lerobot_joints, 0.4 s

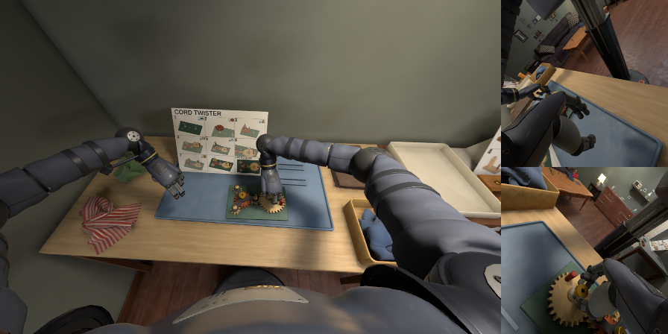R joints 64 25 -89 76 97 -101 -132, 435 -138 75, 0 0 -100, -100 -10 0, 20, tips 15 30 124, 25 65 125, 6 64 125, -10 40 61, -21 40 55. L joints 70 51 -87 85 -64 83 79, 460 240 145, 0 0 -100, 64 77 0, 38, tips 15 -21 124, 24 -73 126, 6 -74 125, -10 -41 66, -21 -39 60. Torso joints 787. Camera 124 -9 691, 60 -7 -79, -12 -99 0
{"right_j1.pos": 64.3, "right_j2.pos": 24.6, "right_j3.pos": -88.7, "right_j4.pos": 76.3, "right_j5.pos": 96.7, "right_j6.pos": -100.8, "right_j7.pos": -132.4, "right_grip.pos": 21, "right_thumb_x.pos": 14.6, "right_thumb_y.pos": 29.6, "right_thumb_z.pos": 123.9, "right_index_x.pos": 24.7, "right_index_y.pos": 64.5, "right_index_z.pos": 125.3, "right_middle_x.pos": 6.2, "right_middle_y.pos": 64.3, "right_middle_z.pos": 124.9, "right_ring_x.pos": -9.6, "right_ring_y.pos": 40.1, "right_ring_z.pos": 61.0, "right_little_x.pos": -20.7, "right_little_y.pos": 39.9, "right_little_z.pos": 55.0, "left_j1.pos": 70.4, "left_j2.pos": 50.7, "left_j3.pos": -86.9, "left_j4.pos": 84.9, "left_j5.pos": -64.2, "left_j6.pos": 82.6, "left_j7.pos": 78.6, "left_grip.pos": 39, "left_thumb_x.pos": 14.6, "left_thumb_y.pos": -20.6, "left_thumb_z.pos": 124.1, "left_index_x.pos": 23.9, "left_index_y.pos": -73.0, "left_index_z.pos": 125.5, "left_middle_x.pos": 5.9, "left_middle_y.pos": -73.8, "left_middle_z.pos": 125.2, "left_ring_x.pos": -9.8, "left_ring_y.pos": -40.7, "left_ring_z.pos": 65.8, "left_little_x.pos": -21.1, "left_little_y.pos": -39.3, "left_little_z.pos": 59.6, "t1.pos": 787.4}

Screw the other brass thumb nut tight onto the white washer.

{"right_j1.pos": 57.8, "right_j2.pos": 37.3, "right_j3.pos": -80.0, "right_j4.pos": 84.6, "right_j5.pos": 103.1, "right_j6.pos": -79.5, "right_j7.pos": -97.0, "right_grip.pos": 5, "right_thumb_x.pos": 17.1, "right_thumb_y.pos": 45.0, "right_thumb_z.pos": 118.9, "right_index_x.pos": 22.6, "right_index_y.pos": 55.6, "right_index_z.pos": 123.3, "right_middle_x.pos": 5.8, "right_middle_y.pos": 56.6, "right_middle_z.pos": 122.0, "right_ring_x.pos": -9.6, "right_ring_y.pos": 41.0, "right_ring_z.pos": 57.1, "right_little_x.pos": -21.1, "right_little_y.pos": 40.6, "right_little_z.pos": 51.9, "left_j1.pos": 70.4, "left_j2.pos": 50.7, "left_j3.pos": -86.8, "left_j4.pos": 84.9, "left_j5.pos": -64.1, "left_j6.pos": 82.7, "left_j7.pos": 78.5, "left_grip.pos": 40, "left_thumb_x.pos": 15.0, "left_thumb_y.pos": -21.0, "left_thumb_z.pos": 124.1, "left_index_x.pos": 23.5, "left_index_y.pos": -73.4, "left_index_z.pos": 124.8, "left_middle_x.pos": 5.9, "left_middle_y.pos": -73.8, "left_middle_z.pos": 125.3, "left_ring_x.pos": -9.8, "left_ring_y.pos": -40.7, "left_ring_z.pos": 65.3, "left_little_x.pos": -21.7, "left_little_y.pos": -39.4, "left_little_z.pos": 59.1, "t1.pos": 786.8}
